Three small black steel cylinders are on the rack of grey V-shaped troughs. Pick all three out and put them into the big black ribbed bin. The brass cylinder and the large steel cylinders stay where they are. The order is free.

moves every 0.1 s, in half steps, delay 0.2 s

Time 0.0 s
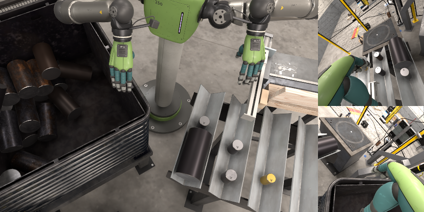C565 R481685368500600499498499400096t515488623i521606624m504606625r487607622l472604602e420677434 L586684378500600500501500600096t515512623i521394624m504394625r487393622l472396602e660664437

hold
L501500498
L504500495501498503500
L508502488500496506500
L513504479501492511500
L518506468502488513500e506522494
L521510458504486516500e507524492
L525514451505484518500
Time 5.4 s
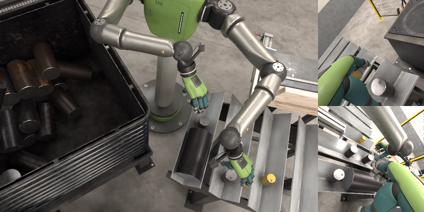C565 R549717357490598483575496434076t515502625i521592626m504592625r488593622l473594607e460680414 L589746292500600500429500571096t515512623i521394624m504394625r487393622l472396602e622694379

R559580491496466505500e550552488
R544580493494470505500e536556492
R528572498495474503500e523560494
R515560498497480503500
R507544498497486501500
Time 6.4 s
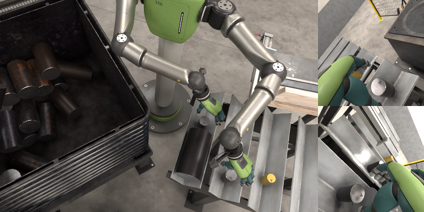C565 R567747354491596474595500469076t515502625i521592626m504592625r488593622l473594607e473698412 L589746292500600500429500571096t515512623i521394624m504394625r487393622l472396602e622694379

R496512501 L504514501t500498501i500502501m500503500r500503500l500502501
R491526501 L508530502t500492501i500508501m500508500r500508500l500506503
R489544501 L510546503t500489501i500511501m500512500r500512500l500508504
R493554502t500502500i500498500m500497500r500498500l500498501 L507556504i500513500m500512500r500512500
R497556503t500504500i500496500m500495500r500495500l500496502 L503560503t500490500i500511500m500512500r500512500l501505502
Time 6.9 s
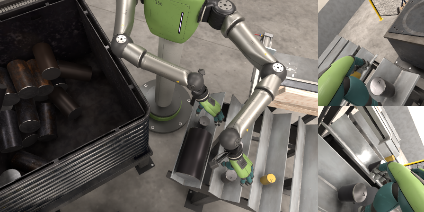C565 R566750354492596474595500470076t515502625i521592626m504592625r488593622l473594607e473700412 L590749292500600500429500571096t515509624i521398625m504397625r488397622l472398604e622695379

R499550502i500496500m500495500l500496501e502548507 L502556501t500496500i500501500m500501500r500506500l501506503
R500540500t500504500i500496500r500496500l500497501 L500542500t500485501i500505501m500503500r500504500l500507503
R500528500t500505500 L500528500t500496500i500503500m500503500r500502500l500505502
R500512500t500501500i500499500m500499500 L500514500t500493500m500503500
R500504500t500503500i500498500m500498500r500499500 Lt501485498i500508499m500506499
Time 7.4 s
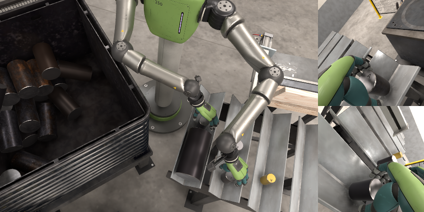C565 R565764354492596474595500470066t515506625i521588626m504587625r488588622l473589609e472711413 L591764293500600500429500571066t515492625i521412626m504410625r488412622l472409609e622701379

Rt500499500i500499500m500499500 Lt500499500i500500499m500501500
Rt500501500i500498500m500497500r500497500l500498500 Lt500502500i500501500m500502500r500503500l500499499
Rt500504500i500496500m500495500r500495500l500496500 Lt499503500i500504500m500505500r500505500l500501499
Rt500504500i500496500m500495500r500495500l500496500 Lt500501500m500505500r500505500
Rt500504500i500495500m500495500r500495500l500496500 Lt500501500i500505500m500505500r500505500l499499499
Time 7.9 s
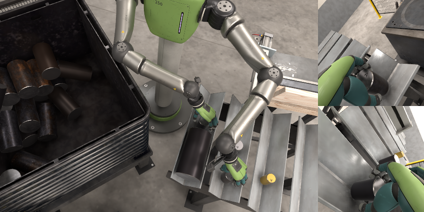C565 R565765355492596474595500470062t515509625i521585626m504585625r488586622l473587609e472711413 L591765293500600500429500571056t515487625i521416625m504415625r488415622l473414610e622701379

Rt500504500i500495500m500495500r500495500l500496500 Li500499500m500505500r500505500l499497498
Ri500495500m500495500r500495500l500496500 Li500499500m500505500r500505500l499497498
Rt500504500i500495500m500499500r500495500l500496500 Li500501500m500499500r500505500l499492498
Rt500504500i500500499r500495500l500496500 Lt500492500i500505500m500501500
Rt500504500i500501500m500501500r500495500l500496500 Lt501480497i500510499m500504499l499494498
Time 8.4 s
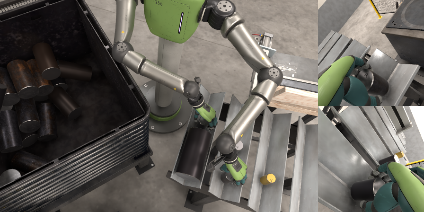C565 R565765355492596474595500470049t515515625i521579626m504578626r488578622l473580609e472711413 L591765293500600500429500571052t515488624i521420625m504422625r488423622l474417611e622701379

Rt500505500r500495500l500496500 Lt502470493i500516497m500508498r500501500l500499500
Rt500506499i500495500m500497499r500499500 Lt502473493i499516497m500508498l500501500
Rt501517496i500488498m500493498 Lt502472492i499520496m500512498r500502500l500502501
Rt502527493i500483497m500490498 L500500500r500504500
Rt502529492i499482497m500490498
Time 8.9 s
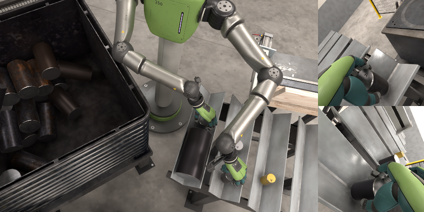C565 R565765355492596474595500470045t515518625i521579626m504579625r488572622l473575609e472711413 L591765293500600500429500571043t515480624i521422625m504422625r488425622l473411609e622701379

Rt502530491i499481497m500489498r500499500l500498500 Ll500499500
Rr500498500
Ri499481496
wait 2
R501490498
R501480498
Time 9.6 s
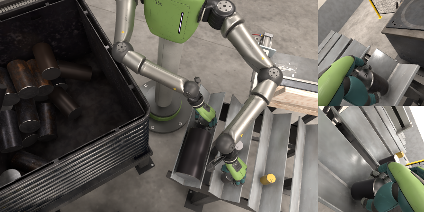C565 R565765355492596474595500470043t515520624i521577625m503578625r488571622l473573609e472711413 L591765293500600500429500571042t515480624i521422625m503422625r488429622l472412610e622701379

R500464500
R499446502
R494426505500504500500
R485418508500506500500
R471414512500510500500
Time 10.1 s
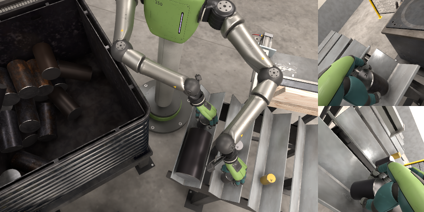C565 R564758354491596474595500469043t517520624i521578626m503577626r488571622l473573609e472708413 L591765293500600500429500571042t515480624i521422625m503423625r488429622l472412610e622701379

R454414513502514501500e453448502
R442408518503518499500t499530491m501489497e444438506
R433410519503518499500e438420512
R423416518502518501500e433422519
R416426516502520501500e430442524
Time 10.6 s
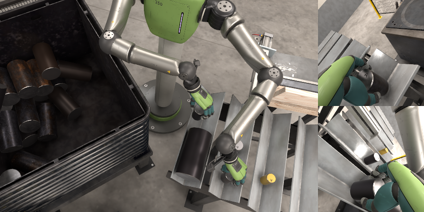C565 R551734359489597477590500456043t516520624i521577626m504577626r488571622l473573609e458691413 L591765293500600500429500571042t515480624i521422625m503423625r488429622l472412610e622701379

R405436515502520501500e424458529
R400448513504518501500e423470533
R394462511504518501500e421480538
R393474509502520501500e422492541
R389484508502520501500e422508543
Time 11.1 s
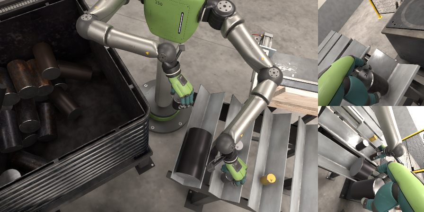C565 R525720363485597481581501441043t516520624i521577626m504578626r488571622l473573609e437681422 L591765293500600500429500571042t515480624i521422625m503423625r488429622l472412610e622701379

R389492506504518501500e427512547
R389496506504518501500e430508550
R391496506502520501500e433504555
R391498506502520501500e439504556
R389498506502518501500e442504560
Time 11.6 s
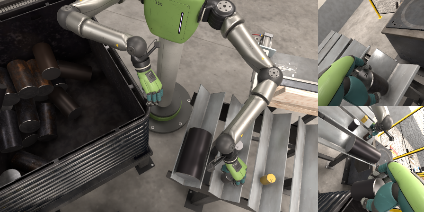C565 R495719365482597486569503428043t515520624i521577626m504578626r488571622l473573609e417684435 L591765293500600500429500571042t515480624i521422625m503423625r488429622l472412610e622701379

R389498508502518501500e446506559
R389496508504520501500e453506559
R391498506504520501500e457504558
R391500506502518501500e461504557
R391508508502518501500e463510560
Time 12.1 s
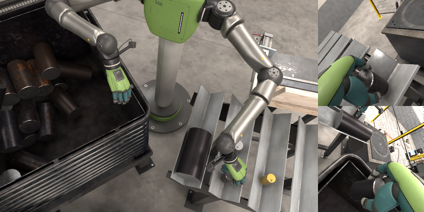C565 R465721368480598492555505416043t515520624i521577626m504578626r488571622l473573609e403687451 L591765293500600500429500571042t515480624i521422625m503423625r488429622l472412610e622701379

R394516511502518501500e468514557
R401530516502520501500e470518556
R407544517502520501500e475520553
R416560520502518501500e478524550
R430572522502518501500e482528545
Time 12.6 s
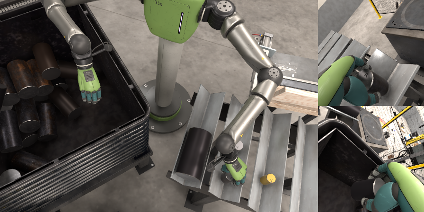C565 R436729371479598498539506408043t515520624i521577626m504578626r488571622l473573609e395691466 L591765293500600500429500571042t515480624i521422625m503423625r488429622l472412610e622701379

R448582526502520501500e486530540
R460592527502520501500e490532532
R473596527502518501500e494534525
R482598526502518501500e496534520
R488598526502518501500e500534515
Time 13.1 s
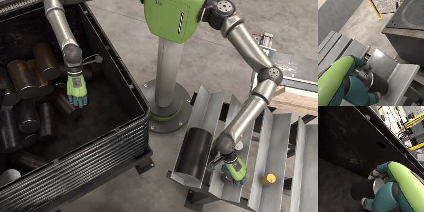C565 R422754379480598504522509403043t515520624i521577626m504578626r488571622l473573609e391701477 L591765293500600500429500571042t515480624i521422625m503423625r488429622l472412610e622701379

R490600526502520501500e501536511
R492598527502520501500e504538508
R492598527502518501500e505538506
R492600527502518501500e508540502
R494602527502520501500e510544501
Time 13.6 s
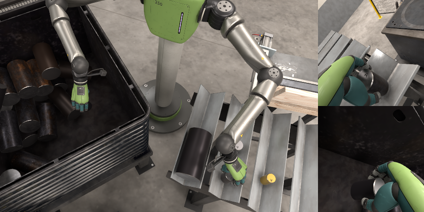C565 R420780385481598509506511401043t515520624i521577626m504578626r488571622l473573609e392709479 L591765293500600500429500571042t515480624i521422625m503423625r488429622l472412610e622701379

R496600526500518500500e513546498
R496598526500518500500e514546496
R496594526502518501500e516546495
R499586523502516501500e519546493 Lt503472492m501512497
R502576521502514501500e519544493
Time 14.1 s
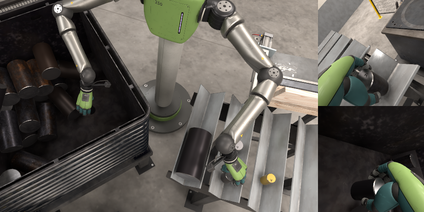C565 R418812393483597515487513402043t515520624i521577626m504578626r488571622l473573609e395724479 L591765293500600500429500571042t515480624i521422625m503423625r488429622l472412610e622701379

R502564515500512500500e519538493
R501554509500512500500e518532491
R501540504499510502500e516526490
R502526501499506502500e511518491
R502518501500504500500t502529491m501488496e509512492
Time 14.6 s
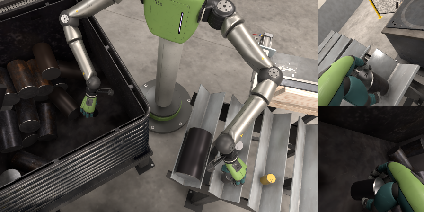C565 R418831397485597518476514404043t515520624i521577626m504578626r488571622l473573609e400734477 L591765293500600500429500571042t515480624i521422625m504423625r488429622l472412610e622701379

R500506500e504506495
Re501500498
hold
hold
hold
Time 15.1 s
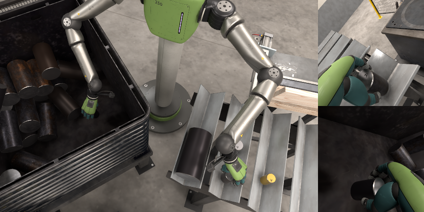C565 R418835397485597518474514404043t515520624i521577626m504578626r488571622l473573609e402736476 L591765293500600500429500571042t515480624i521422625m504423625r488429622l472412610e622701379

Re497482482
R501492498e494466467
Re492448451
Re496452453
Re500458458
Re503448444
Re507430425
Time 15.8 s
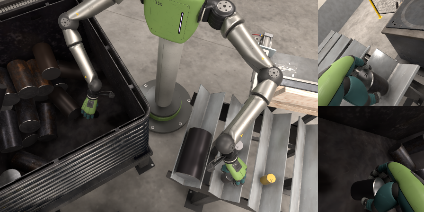C565 R418835397486597518474514404043t516520624i521577626m504578626r488571622l473573609e401730470 L591765293500600500429500571042t515480624i521422625m504423625r488429622l472412610e622701379

R501492498499498502500e508414413
Re516398386
Re522410400
Re526434422 L499500502
Re534438418
hold
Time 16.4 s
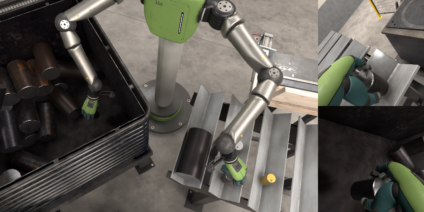C565 R418835397485597518475514404043t516520624i521577626m504578626r488571622l473573609e402720459 L591765293500600500429500571042t515480624i521422625m504423625r488429622l472412610e622701379

Rt502531490i499482496m500489497
hold
hold
R501490498
R499494497
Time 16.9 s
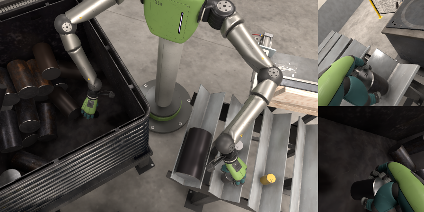C565 R418835398485597518475514404043t516520624i521578626m504578626r488571622l473573609e406712449 L591765293500600500429500571042t515480624i521422625m504423625r488429622l472412610e622701379

R500506500
R503520499
R502532501
R501544498
R502554501
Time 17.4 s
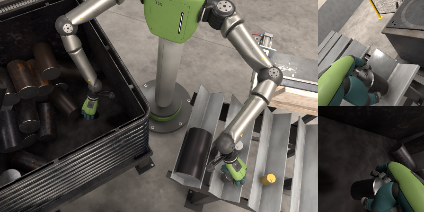C565 R418839397485597518475514404043t516521624i521578626m504578626r488571622l473573609e407717449 L591765293500600500429500571042t515480624i521422625m504423625r488429622l472412610e622701379

R503556499
R502550501
R503538499
R500526500
R501514498
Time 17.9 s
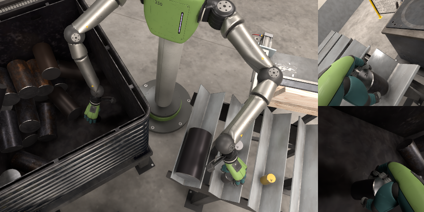C565 R418854397485597519475514404043t516521624i521578626m504578626r488571622l473573609e413731449 L591765293500600500429500571042t515480624i521422625m504423625r488429622l472412610e622701379

hold
hold
hold
R499502502t501526493i499484497m501491498
Rt500511498i500493499m500496499
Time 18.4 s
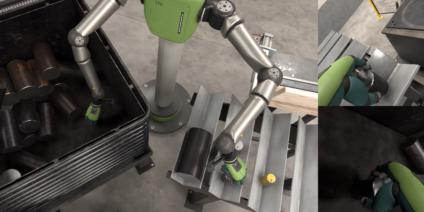C565 R418858397485597518475514404043t516521624i521578626m504578626r488571622l473573609e415733449 L591765293500600500429500571042t515480624i521422625m504423625r488429622l472412610e622701379

Rt500499500i500501500m500501500
Rm500502500r500501500l500501500
Rt499500499i500502500m500503500r500503500l500503500
Rt499501499i500503500m500503500r500504500l500504500
Rt499498499i500505500m500505500r500506500l500506500
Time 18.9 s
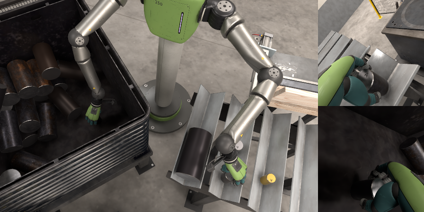C565 R418858397485597518475514404048t517516625i521579625m504579625r488571622l473573609e414733449 L591765293500600500429500571042t515480624i521422625m504423625r488429622l472412610e622701379

Rt499493500i500506500m500505500r500510500l500509500
Rt498493500i500503500m500502500l500508500
Rt499496500i500499500m500499500
Rt499500500
R502488501 L500500500501500503500
